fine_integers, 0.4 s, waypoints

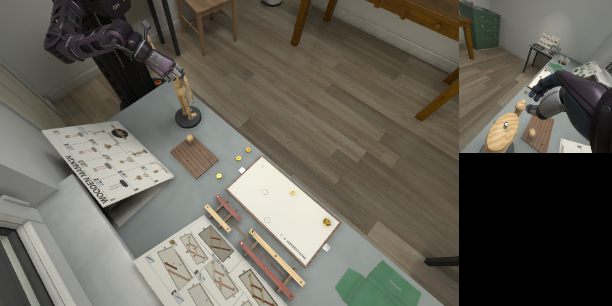R 640 -286 1037, 17 34 -92, 98 -16 12, 13, tips 13 27 104, 20 52 105, 5 52 105, -8 34 56, -18 33 50. Base. Camera 1084 -729 1606, -23 40 -89, 89 46 -2
63956,-28624,103727,-22269,-19285,-5416,1316,1281,2653,10397,2017,5226,10529,536,5233,10520,-843,3354,5551,-1758,3328,4984,0,0,0

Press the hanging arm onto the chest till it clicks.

64064,-27001,105012,-23057,-20953,-1101,1307,1263,2670,10460,2019,5224,10531,536,5249,10527,-778,3357,5545,-1777,3333,4922,0,-7,2
